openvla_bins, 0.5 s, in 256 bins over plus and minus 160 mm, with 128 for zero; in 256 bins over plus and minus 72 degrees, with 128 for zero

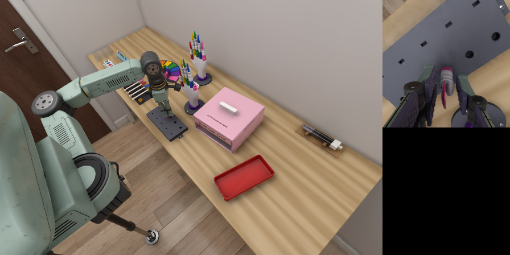R -105 -78 902, 15 60 79, -2 -79 61, 24. Base. Camera 1495, -15 -60 -79

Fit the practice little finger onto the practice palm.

129 131 133 128 128 128 0 128 128 128
